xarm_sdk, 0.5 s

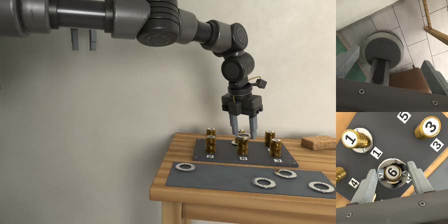R 691 -536 76, 26 -1 -97, -5 -100 0, 54. L 457 -15 330, 0 0 -100, 0 -100 0, 110. Camera -87 -970 319, 70 69 -21, 70 -71 1
right.set_servo_cartesian([690.7, -536.0, 76.2, 180.0, -15.1, -2.7])
right.set_gripper_position(417)
left.set_servo_cartesian([456.6, -14.9, 329.9, -179.9, 0.1, 0.0])
left.set_gripper_position(850)

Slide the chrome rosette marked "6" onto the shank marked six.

right.set_servo_cartesian([691.1, -535.7, 69.7, 180.0, -15.1, -2.7])
right.set_gripper_position(329)
left.set_servo_cartesian([456.9, -14.7, 329.7, -179.9, 0.1, 0.0])
